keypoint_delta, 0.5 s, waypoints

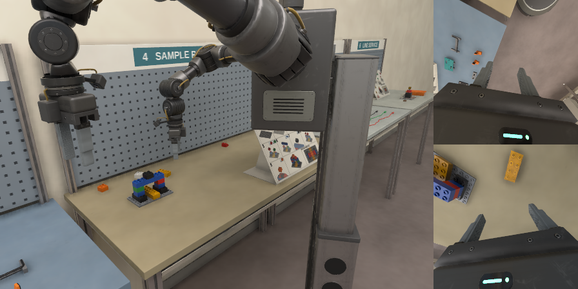R -190 450 1219, 0 100 0, -2 0 100, 94. L -275 195 526, 0 100 0, 83 0 -56, 54. Base. Camera 575, -1 32 95, 100 3 0

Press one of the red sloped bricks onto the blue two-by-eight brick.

R573514626453500556548500446 L500500501500499500500499500 B500500500
